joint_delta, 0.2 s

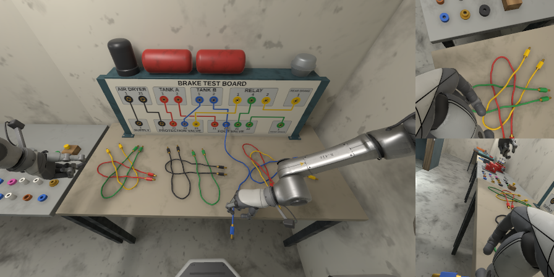R joints 70 61 -115 119 -130 -1 -157, 331 -114 60, -15 25 -96, 30 93 19, 11, tips 17 31 122, 18 71 124, 7 47 80, -11 43 71. L joints -14 73 14 110 -98 73 -61, 464 439 222, 43 -71 -56, 0 -62 78, 12, tips 16 -31 122, 18 -71 123, 7 -47 80, -11 -43 71. Torso joints 823. Base. Head -1 47. Camera 133 0 702, 68 -1 -73, -1 -100 0

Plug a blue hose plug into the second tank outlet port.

R571435404464403401572500t500500500i500500500m500500500r500500500 L499501502501502501500500t500500500i500500500m500500500r500500500 T499 B500500500
